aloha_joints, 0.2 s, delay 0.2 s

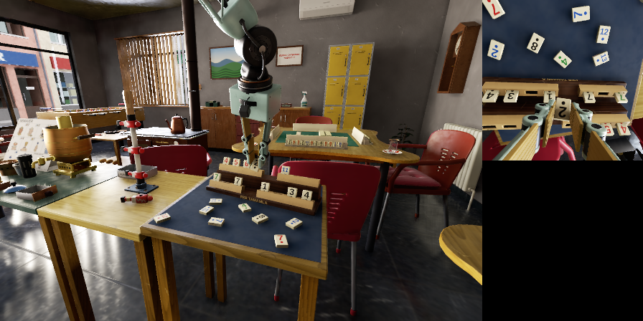R joints 36 56 76 27 37 -42, 918 -521 166, 36 8 -93, 20 97 16, 28. Torso joints 150. Base. Camera 238 -716 370, 90 33 -29, 34 -94 -1
[0.621, 0.970, 1.322, 0.469, 0.650, -0.735, 0.16, 0.150, 0.000, 0.000, 0.000]

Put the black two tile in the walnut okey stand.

[0.665, 1.007, 1.411, 0.937, 0.381, -1.313, 0.13, 0.150, 0.000, 0.000, 0.000]
